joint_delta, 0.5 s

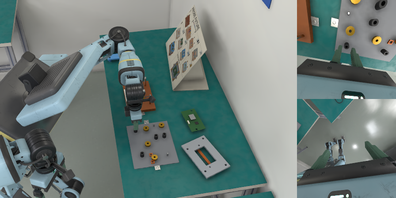R joints 29 131 37 121 142 -91 46, 328 -281 347, 0 0 -100, 0 -100 0, 110. L joints 135 65 -113 130 88 -79 91, 394 288 52, 0 1 -100, 46 -89 -1, 28. Torso joints 362. Base. Camera 785 -789 1337, -21 68 -70, 96 29 0

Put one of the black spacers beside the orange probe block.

R499500500501499501500500 L500498492499495509501500 T501 B500500500
